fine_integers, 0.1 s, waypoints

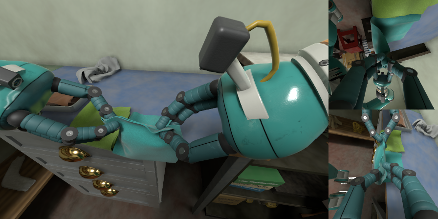R 312 23 911, 21 71 -67, 95 1 31, 0, tips 0 -6 146, 12 6 147, -12 7 148. L 309 123 914, 19 -81 -56, 95 0 32, 0, tips 0 8 146, 12 -4 147, -12 -4 148. Base. Head 9 40. Camera 192 13 1054, 76 11 -64, 15 -99 0
31227,2334,91109,-17110,-19602,-10484,0,0,-564,14609,1151,570,14688,-1152,664,14762,30912,12305,91392,16921,14285,-5380,0,0,810,14623,1152,-387,14653,-1152,-410,14826,0,0,0,1501,6980

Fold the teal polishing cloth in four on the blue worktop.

32945,2217,91804,-17535,-19321,-9348,0,0,1403,13542,1152,-844,13970,-1152,-1009,13934,32586,12317,92103,17230,15237,-5625,0,0,-1129,13624,1152,867,14014,-1151,1320,13988,-2,0,-3,1501,6867
